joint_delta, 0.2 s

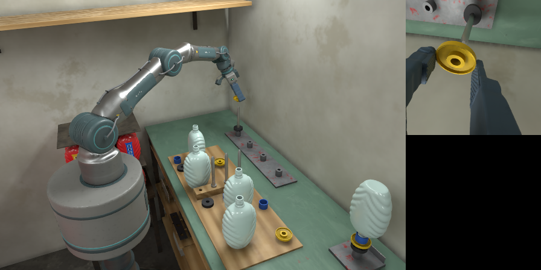R joints -30 62 42 -19 58 50, 781 359 245, 40 -9 -91, 22 98 0, 57. Torso joints 249. Base. Camera 66 -1010 867, 30 82 -49, 93 -37 -5

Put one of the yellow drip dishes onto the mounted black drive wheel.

R501518497503491498490 B500500500
